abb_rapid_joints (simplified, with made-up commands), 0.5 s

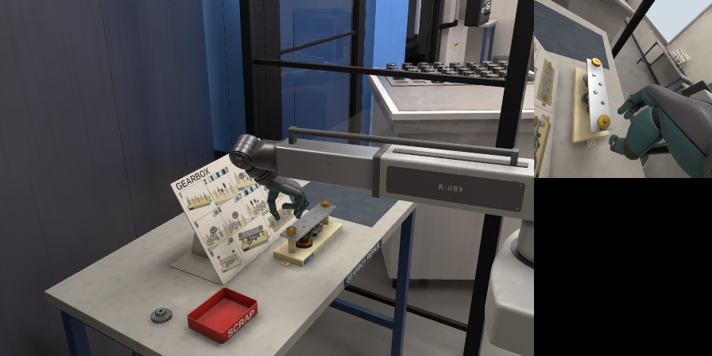R joints -7 89 215 -27 -114 130, 682 -14 155, 0 0 -100, -62 -78 0, 40, tips 15 20 122, 24 75 123, 6 75 123, -9 32 78, -18 32 70. Torso joints 711. Base. Camera 22 999 778, 53 -75 -39, -82 -57 -3
MoveAbsJ [-6.7,88.7,214.7,-27.5,-114.0,129.6], v10, fine, tool0;
g_MoveTo 40.1;
Set_thumb [15.3,19.9,121.5];
Set_index [23.7,74.9,122.8];
Set_middle [5.9,75.1,123.0];
Set_ring [-8.8,31.7,78.4];
Set_little [-18.1,32.4,70.4];
Set_torso [711.3];
Set_base [0.0,0.0,0.0];

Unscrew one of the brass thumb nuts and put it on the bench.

MoveAbsJ [-5.5,87.1,220.0,-26.6,-113.2,131.8], v50, fine, tool0;
g_MoveTo 40.0;
Set_thumb [15.1,19.6,121.8];
Set_index [23.7,74.6,122.9];
Set_middle [6.4,75.2,123.0];
Set_ring [-8.8,31.5,77.7];
Set_little [-18.3,32.9,70.6];
